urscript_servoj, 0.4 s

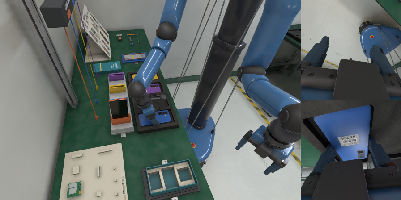R joints -27 27 47 18 -89 49, 439 42 34, -35 16 -92, -42 -91 0, 76. L joints 43 3 111 0 -114 -43, 345 460 182, 0 0 -100, 0 -100 0, 94. Torso joints 806. Base. Camera 778 427 713, -42 -53 -73, -80 60 3
servoj([-0.4696, 0.4666, 0.8267, 0.3069, -1.5522, 0.8579]) # right
rq_move(48) # right
servoj([0.7458, 0.0511, 1.9413, 0.0009, -1.9911, -0.7440]) # left
rq_move(0) # left
set_torso([0.806])
set_base([0.000, 0.000, 0.0000])

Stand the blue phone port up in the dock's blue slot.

servoj([-0.4728, 0.3829, 1.0426, 0.2919, -1.6266, 0.8332]) # right
rq_move(74) # right
servoj([0.7461, 0.0494, 1.9447, 0.0010, -1.9920, -0.7443]) # left
